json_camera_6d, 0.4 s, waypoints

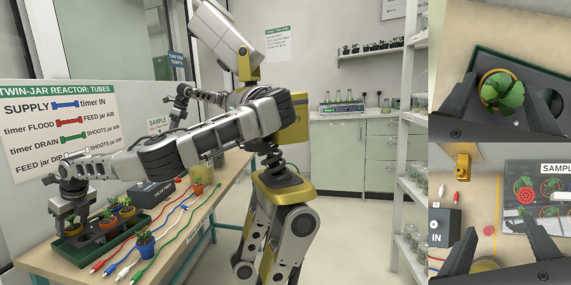R -207 -58 1143, -32 91 25, 13 -22 97, 59. L -422 250 683, -27 88 38, 45 -23 86, 59. Base. Camera 408, -10 -97 -21
{"right": {"position": [-0.207, -0.058, 1.143], "rotation": [-0.938, -0.344, 0.050, 0.131, -0.219, 0.967], "gripper": 0.059}, "left": {"position": [-0.422, 0.250, 0.683], "rotation": [-0.850, -0.405, 0.337, 0.452, -0.232, 0.861], "gripper": 0.059}, "base": [0.000, 0.000, 0.000]}

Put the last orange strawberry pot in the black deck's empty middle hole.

{"right": {"position": [-0.207, -0.057, 1.143], "rotation": [-0.938, -0.344, 0.049, 0.131, -0.219, 0.967], "gripper": 0.059}, "left": {"position": [-0.423, 0.237, 0.680], "rotation": [-0.850, -0.405, 0.337, 0.452, -0.232, 0.861], "gripper": 0.064}, "base": [0.000, 0.000, 0.000]}
